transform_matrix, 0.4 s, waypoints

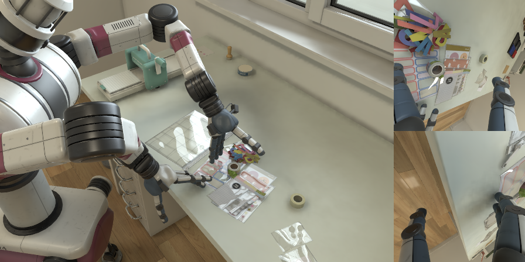R 575 -8 -14, 54 4 -84, 66 59 46, 126, tips 0 -76 145, 23 74 146, 0 74 147, -23 103 129. L 730 111 82, 54 -31 -78, 71 -33 62, 126, tips 0 76 145, 23 -101 130, 0 -101 130, -23 -101 130. Camera 760 -662 835, -15 74 -65, 98 17 -3
right matrix: -0.521 0.663 0.538 0.575 0.803 0.595 0.044 -0.008 -0.291 0.455 -0.842 -0.014; gripper: 0.126; thumb: 0.000 -0.076 0.145; index: 0.023 0.074 0.146; middle: 0.000 0.074 0.147; ring: -0.023 0.103 0.129
left matrix: 0.451 0.713 0.537 0.730 0.891 -0.329 -0.311 0.111 -0.045 0.619 -0.784 0.082; gripper: 0.126; thumb: 0.000 0.076 0.145; index: 0.023 -0.101 0.130; middle: 0.000 -0.101 0.130; ring: -0.023 -0.101 0.130

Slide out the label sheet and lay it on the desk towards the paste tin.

right matrix: -0.524 0.666 0.531 0.575 0.802 0.595 0.045 -0.007 -0.286 0.450 -0.846 -0.015; thumb: 0.000 -0.075 0.145; index: 0.023 0.073 0.147; ring: -0.023 0.102 0.129
left matrix: 0.448 0.732 0.513 0.741 0.883 -0.273 -0.381 0.144 -0.138 0.624 -0.769 0.076
